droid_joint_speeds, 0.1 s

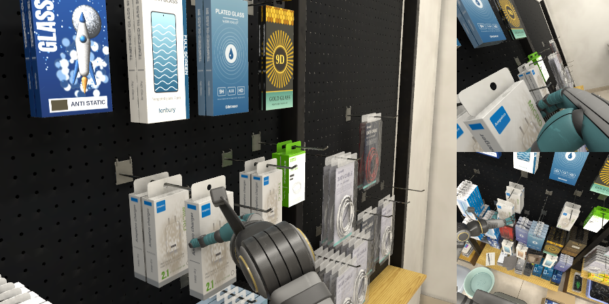R joints 94 -67 48 83 38 60 97, 502 89 1276, 94 -3 -33, -2 -100 3, 72, tips 12 -5 105, 17 79 106, 3 79 106. Torso joints 461. Camera 100 545 1510, 63 -76 -18, -77 -64 -2

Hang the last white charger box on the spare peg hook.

[0.19, 0.06, 0.12, -0.21, 0.03, -0.01, 0.07, 0.30, 0.000, 0.000, 0.000, 0.000, 0.000, 0.000, 0.000, 0.000, 0.000, 0.000]
